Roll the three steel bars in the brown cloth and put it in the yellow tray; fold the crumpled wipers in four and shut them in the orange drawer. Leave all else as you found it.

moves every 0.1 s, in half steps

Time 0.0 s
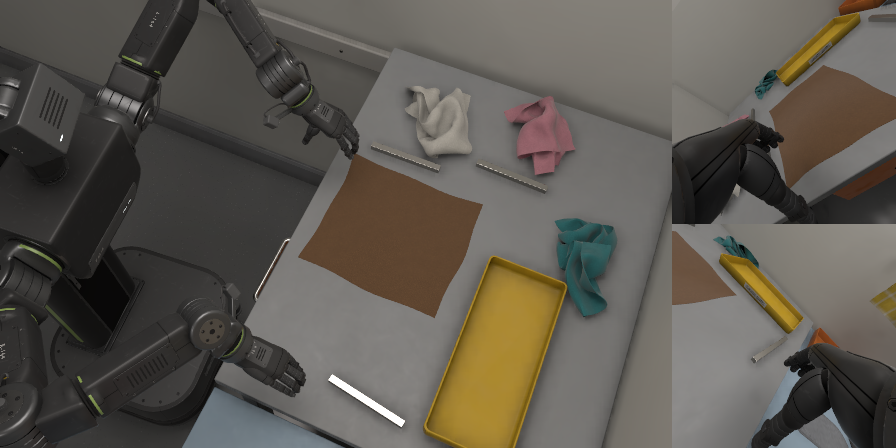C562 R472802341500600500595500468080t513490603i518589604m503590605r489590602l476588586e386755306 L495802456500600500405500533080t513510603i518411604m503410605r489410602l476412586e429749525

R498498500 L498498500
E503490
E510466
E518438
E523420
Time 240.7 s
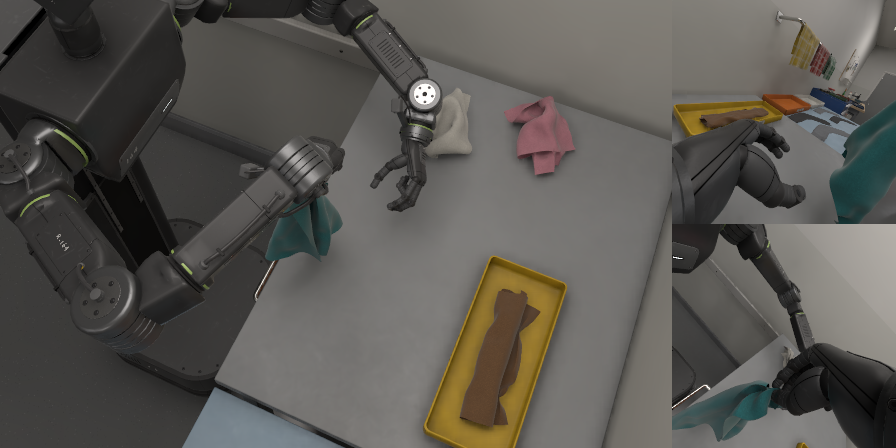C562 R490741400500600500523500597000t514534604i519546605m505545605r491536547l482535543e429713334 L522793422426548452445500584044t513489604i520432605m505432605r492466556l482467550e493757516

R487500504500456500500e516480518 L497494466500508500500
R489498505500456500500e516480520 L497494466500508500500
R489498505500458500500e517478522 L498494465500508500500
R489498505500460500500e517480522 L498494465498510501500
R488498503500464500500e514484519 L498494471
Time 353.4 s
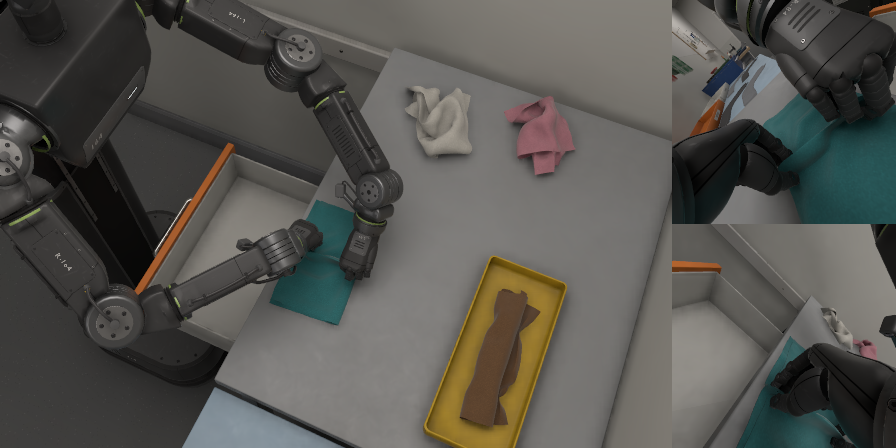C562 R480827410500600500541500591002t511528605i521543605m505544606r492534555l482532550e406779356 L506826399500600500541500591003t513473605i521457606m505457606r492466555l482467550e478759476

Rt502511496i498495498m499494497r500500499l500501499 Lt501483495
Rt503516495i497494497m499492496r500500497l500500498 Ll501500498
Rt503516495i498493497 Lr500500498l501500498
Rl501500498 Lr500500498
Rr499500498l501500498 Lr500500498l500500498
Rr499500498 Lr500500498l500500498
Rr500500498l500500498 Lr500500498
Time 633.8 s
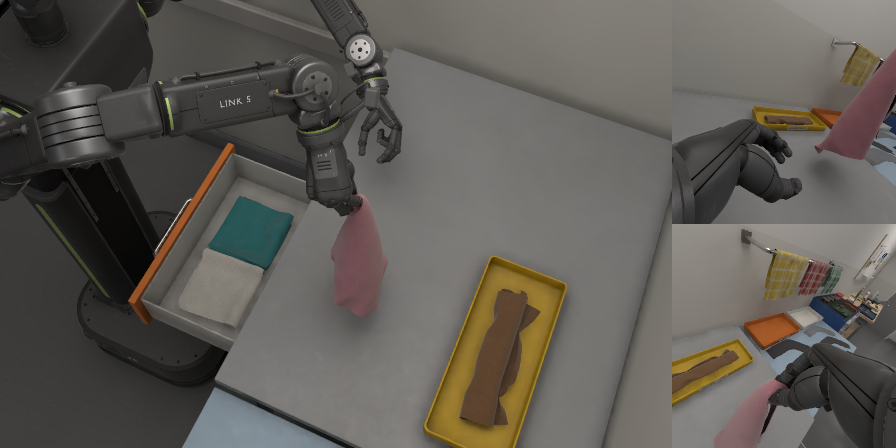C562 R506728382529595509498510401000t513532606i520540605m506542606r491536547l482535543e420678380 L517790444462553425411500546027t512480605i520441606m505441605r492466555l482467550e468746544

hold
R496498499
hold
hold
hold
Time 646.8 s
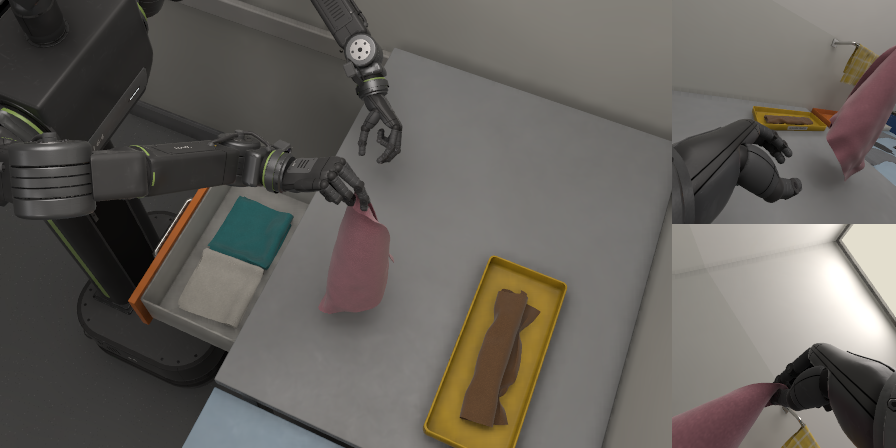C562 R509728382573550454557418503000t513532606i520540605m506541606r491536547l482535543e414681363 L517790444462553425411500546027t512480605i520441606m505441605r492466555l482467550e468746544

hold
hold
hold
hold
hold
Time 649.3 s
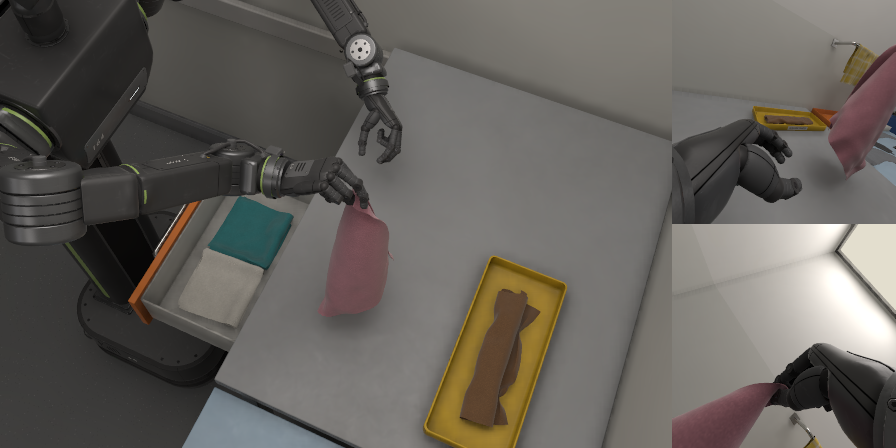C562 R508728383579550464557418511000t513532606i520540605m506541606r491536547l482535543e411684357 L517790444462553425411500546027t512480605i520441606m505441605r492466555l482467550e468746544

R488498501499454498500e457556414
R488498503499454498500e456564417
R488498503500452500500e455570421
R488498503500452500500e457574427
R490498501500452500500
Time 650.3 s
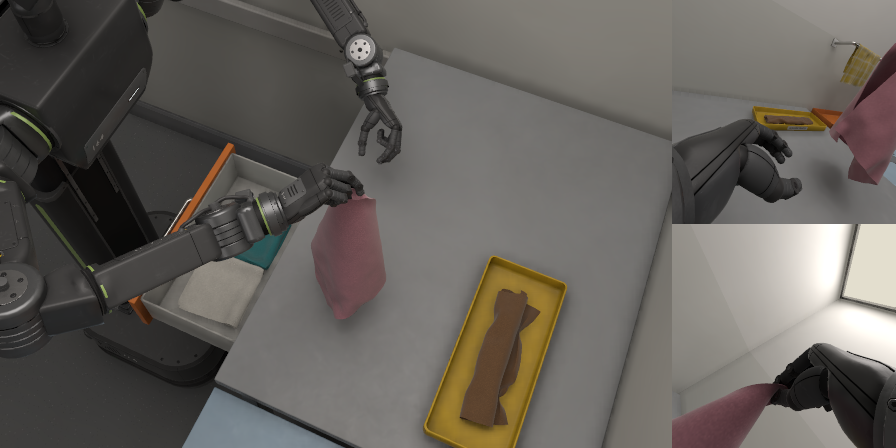C562 R506728387585549517539418542000t513532606i520540605m506541606r491536547l482535543e397709332 L516790444462553425411500546027t512480605i520441606m505441605r492466555l482467550e468746544

R493502504500466500500
R496500514500470500500
R496500501500476500500
R497502490500474500500
R495502483500470500500
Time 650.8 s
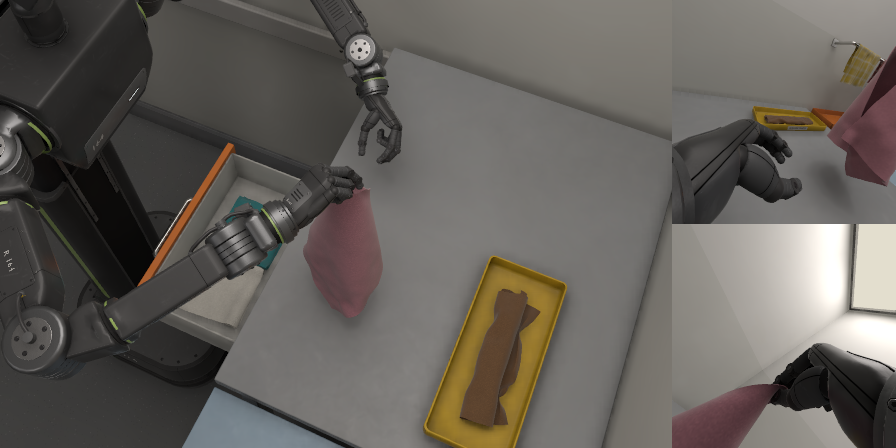C562 R506728389580551533531419550000t512532606i520540605m506541606r491536547l482535543e398737330 L516790444462553425411500546027t512480605i520441606m505441605r492466555l482467550e468746544

R492502486502462499500
R491498496503456497500
R490496503503454497500
R491496507501454498500
R493496506502460499500
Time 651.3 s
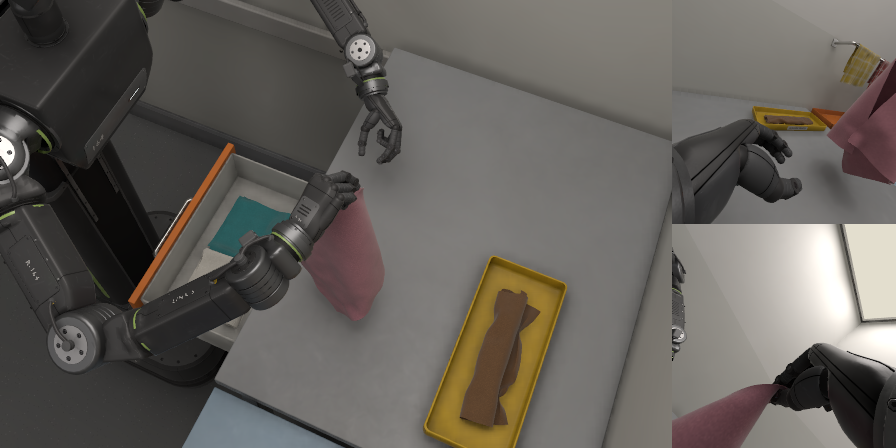C562 R504728388569550552517419555000t512532606i520540605m506542606r491536547l482535543e406755339 L516790444462553425411500546027t512480605i520441606m505441605r492466555l482467550e468746544

R493498506502468499500
hold
hold
R496498499500496500500
hold
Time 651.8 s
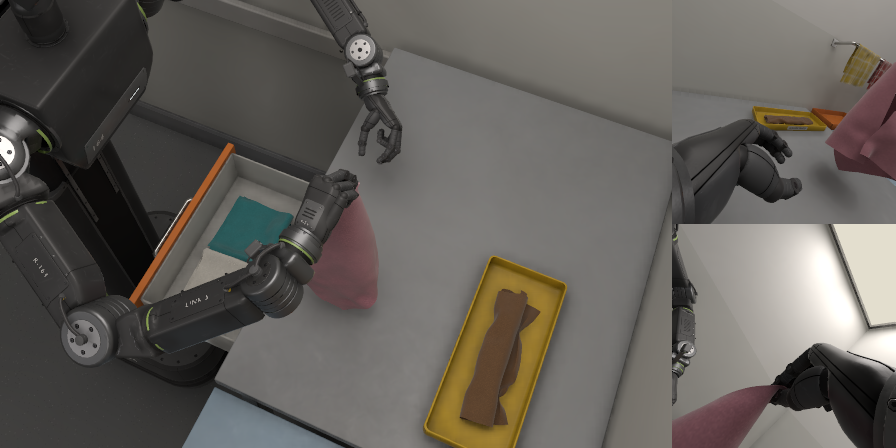C562 R504728389561550562509418557000t512532606i520539605m506542606r491536547l482535543e410755342 L516790444462553425411500546027t512480605i520441606m505441605r492466555l482467550e468746544

hold
R498498501
hold
hold
hold
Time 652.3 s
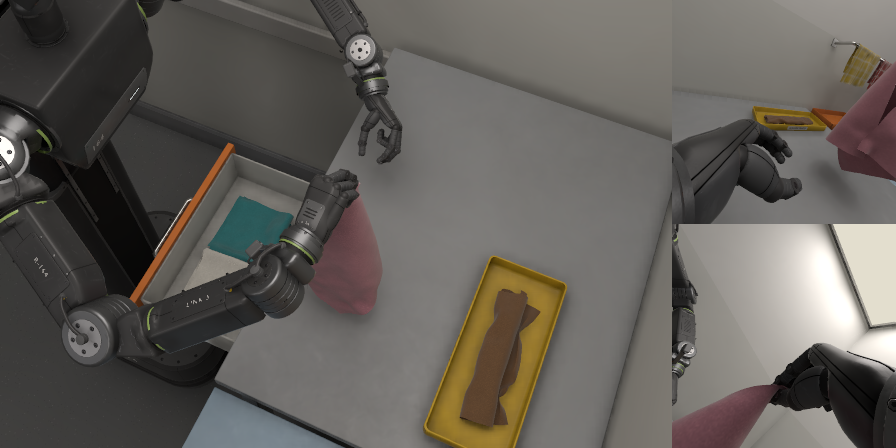C562 R504728389560550562509418557000t512532606i520539605m506542606r491536547l482535543e410755342 L517790444462553425411500546027t512480605i520441606m505441605r492466555l482467550e468746544

hold
hold
hold
hold
hold
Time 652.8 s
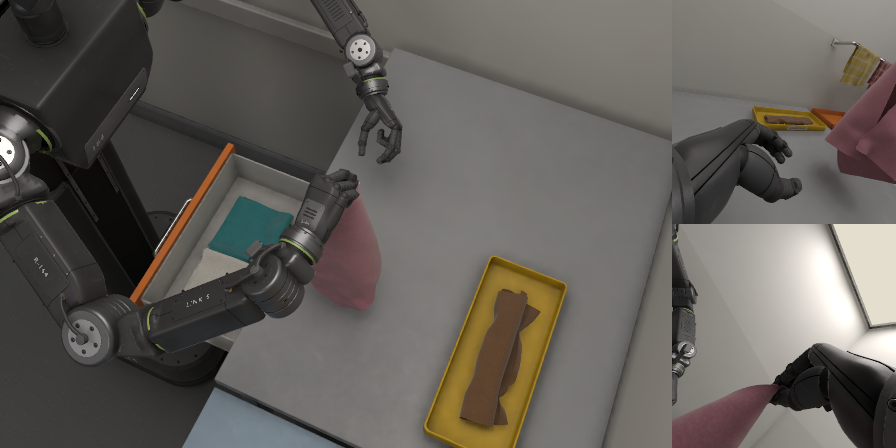C562 R504728389560550562509418557000t512532606i520539605m506542606r491536547l482535543e410755342 L517790444462553425411500546027t512480605i520441606m505441605r492466555l482467550e468746544

hold
hold
hold
hold
hold
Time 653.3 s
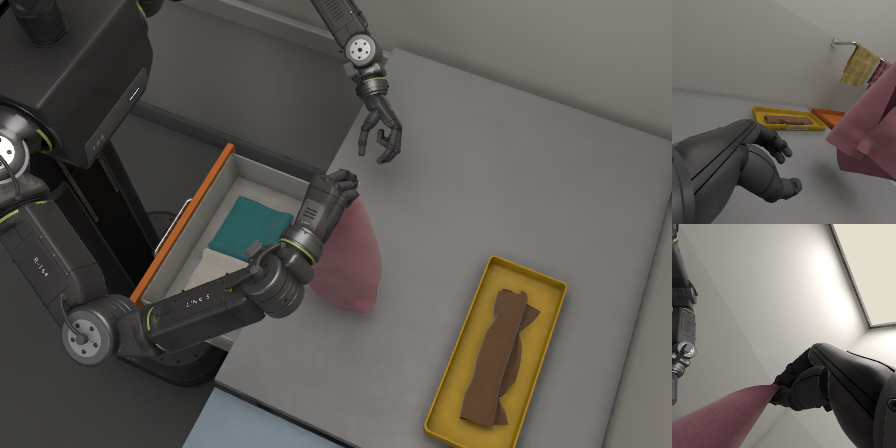C562 R504728389560550562509418557000t512532606i520539605m506542606r491536547l482535543e410755342 L517790444462553425411500546027t512480605i520441606m505441605r492466555l482467550e468746544

hold
hold
hold
hold
hold
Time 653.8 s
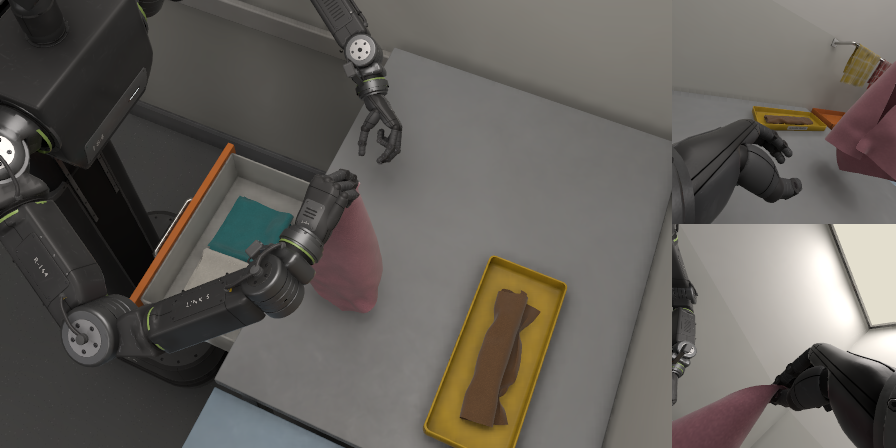C562 R504728389560550562509418557000t512532606i520539605m506542606r491536547l482535543e410755342 L517790444462553425411500546027t512480605i520441606m505441605r492466555l482467550e468746544

hold
hold
hold
hold
hold
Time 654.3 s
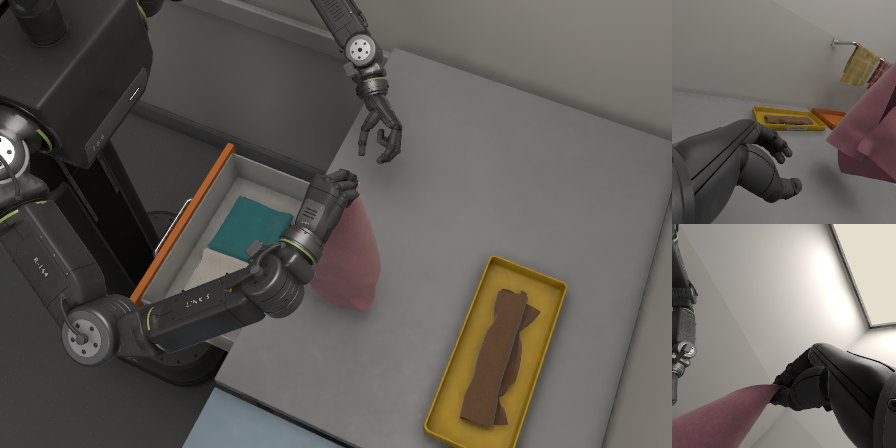C562 R504728389560550562509418557000t512532606i520539605m506542606r491536547l482535543e410755342 L517790444462553425411500546027t512480605i520441606m505441605r492466555l482467550e468746544

hold
hold
hold
hold
hold
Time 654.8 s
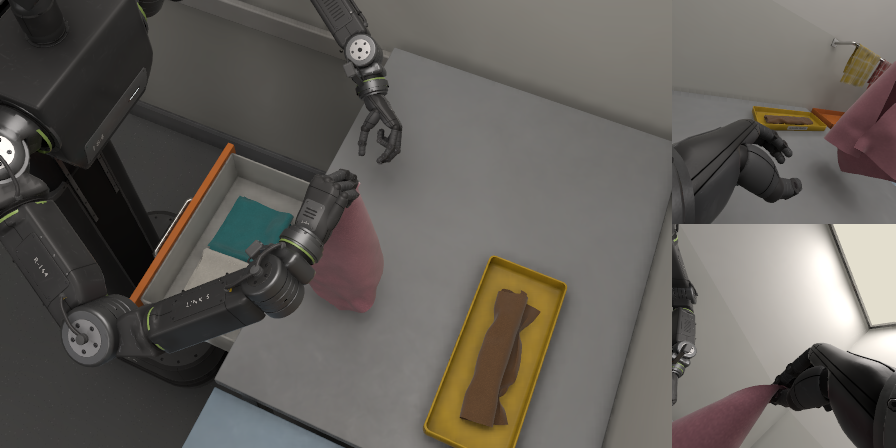C562 R504728389560550562509418557000t512532606i520539605m506542606r491536547l482535543e410755342 L517790444462553425411500546027t512480605i520441606m505441605r492466555l482467550e468746544

hold
hold
hold
hold
hold
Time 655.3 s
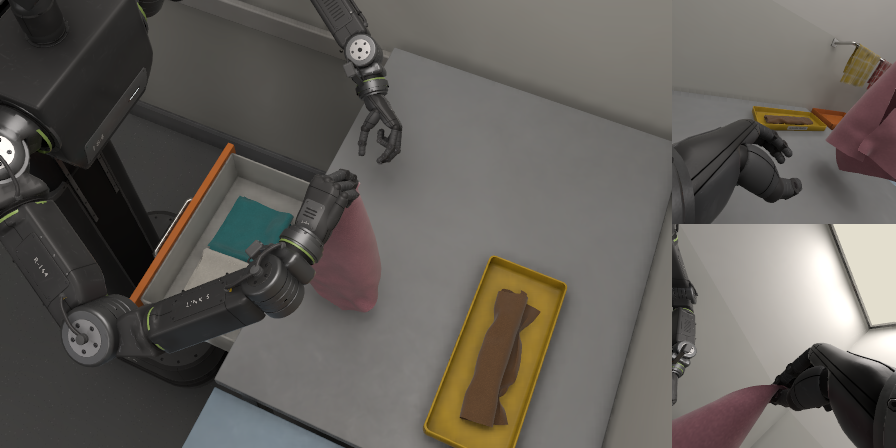C562 R504728389560550562509418557000t512532606i520539605m506542606r491536547l482535543e410755342 L517790444462553425411500546027t512480605i520441606m505441605r492466555l482467550e468746544

hold
L498498499
L499494490498504501500t500503500i500497500m500497500
L500490477497510503500
L503484460495518504500
L507478444493524506500
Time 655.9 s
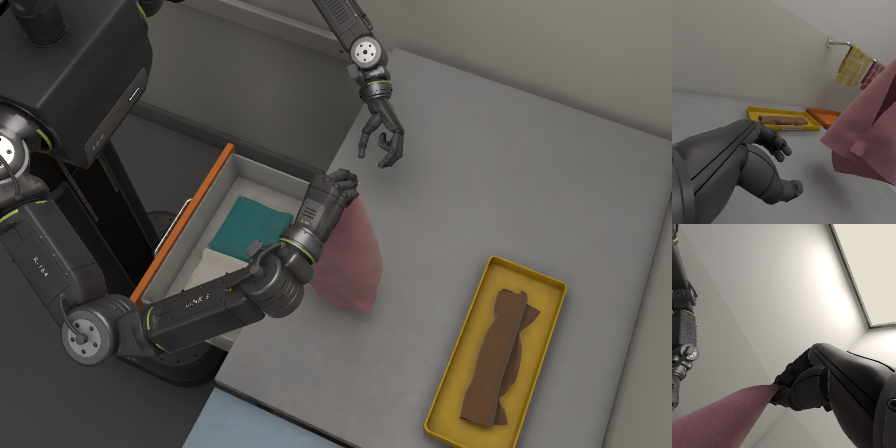C562 R504728389560550562509418557000t512532606i520539605m506542606r491536547l482535543e410755342 L517788440456551426414500551032t512483605i520438606m505438605r492466555l482467550e470747542

L508474433491528507500
L509472427491530507500
L509470427491532507500
L507470427491532505500
L498476428491530507500e530530408
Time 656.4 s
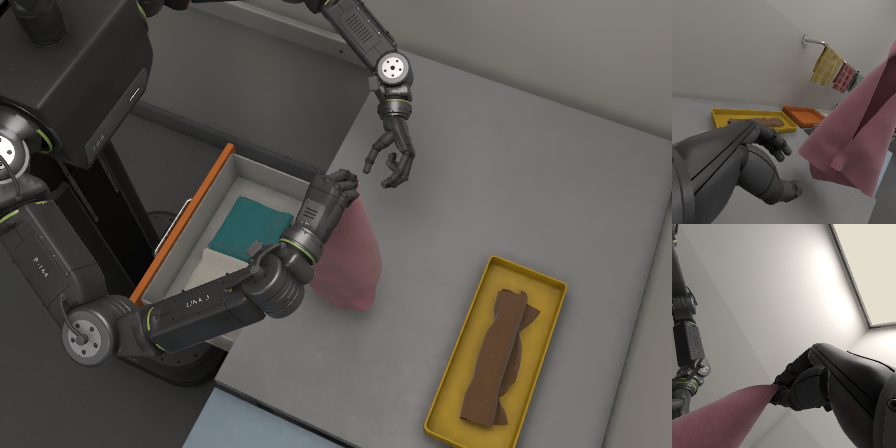C562 R504728389560550562509418557000t512532606i520539605m506542606r491536547l482535543e410755342 L519783427439545434427500568032t512483605i520438606m505438605r492466555l482467550e477752527

L489482430493528506500
L475492432493526506500
L465498435495524505500
L457502437495522504500
L456504440495520504500
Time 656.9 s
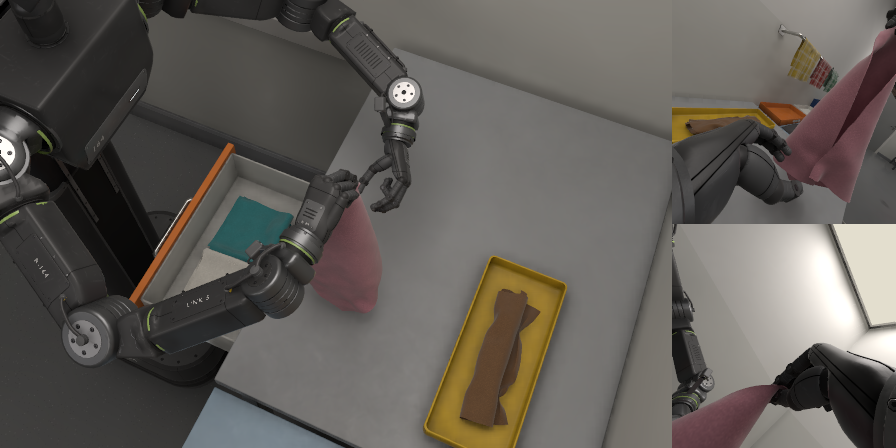C562 R504728389560550562509418557000t512532606i520539605m506542606r491536547l482535543e410755342 L514782415428540444438500579032t512483605i520438606m505438605r492466555l482467550e481756513

L462504446497516503500
L470502459497514503500
L480500474
hold
hold
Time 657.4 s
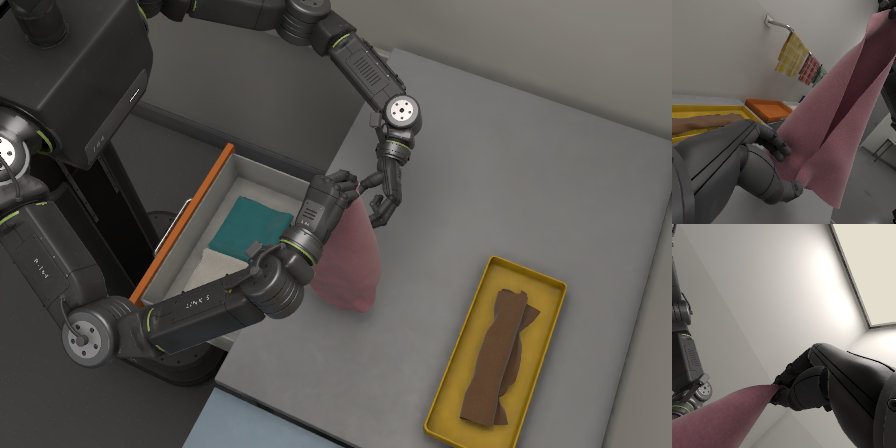C562 R504728389560550562509418557000t512532606i520539605m506542606r491536547l482535543e410755342 L509782407422538449445501584032t512483605i520438606m505438605r492466555l482467550e481758505

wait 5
L499500502
hold
hold
hold
hold
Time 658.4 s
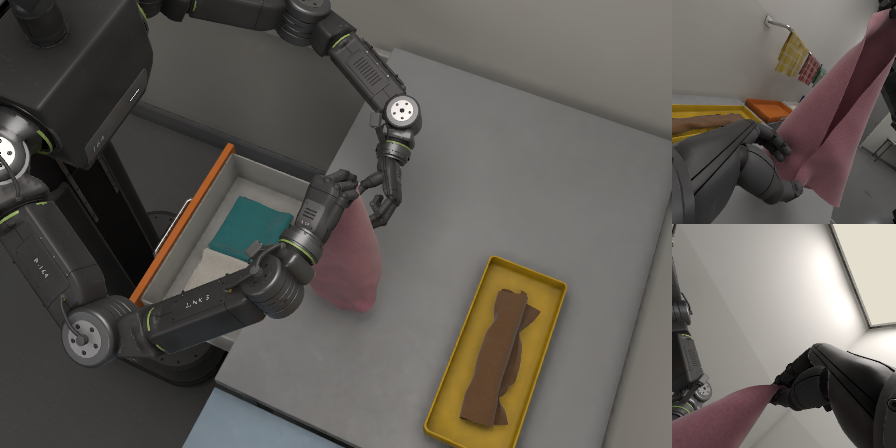C562 R504728389560550562509418557000t512532606i520539605m506542606r491536547l482535543e410755342 L509783407422538449445501584032t512483605i520438606m505438605r492466555l482467550e481758505

hold
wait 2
L493500498
L491502496
L483504492
L478506489
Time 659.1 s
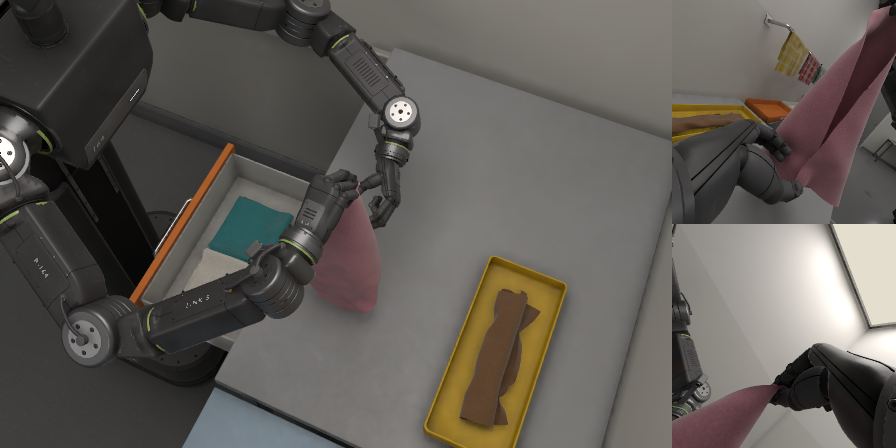C562 R504728389560550562509418557000t512532606i520539605m506542606r491536547l482535543e410755342 L508783407423538449445501584032t512483605i520438606m505438605r492466555l482467550e481759505

L476508488
L475508486
L475510486
L475508486
L478508489
